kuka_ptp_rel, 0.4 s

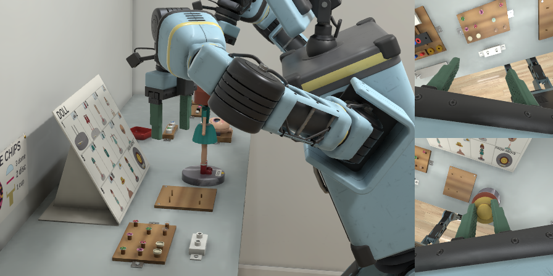R joints 149 61 -81 127 -69 92 -140, 390 -221 320, 33 19 -93, 51 -86 1, 25. L joints 147 51 -94 113 -64 100 -146, 419 232 273, -1 -1 -100, -50 -87 1, 80. Torso joints 411. Base. Camera 238 1543 657, 8 -95 -29, -100 -9 4

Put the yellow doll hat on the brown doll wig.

R: PTP_REL {A1 -1.12, A2 0.34, A3 -0.22, A4 0.74, A5 -0.57, A6 -1.06, A7 -0.21}
R: GRIP(0.0)
L: PTP_REL {A1 0.00, A2 -0.07, A3 0.00, A4 -0.02, A5 0.01, A6 0.00, A7 0.04}
